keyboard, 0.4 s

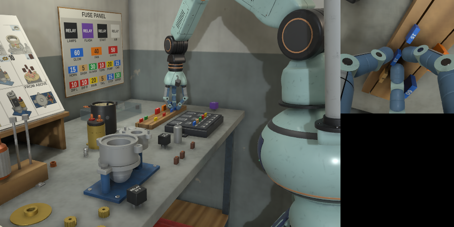R 20 296 1239, -1 100 1, -91 -1 41, 14, tips 0 -14 147, 13 8 147, -13 8 146. Base. Camera 329, 0 26 97, 100 0 0

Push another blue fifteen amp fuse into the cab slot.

> x8 thumb 0 2 -1 index -1 -1 -1 middle 1 -1 0
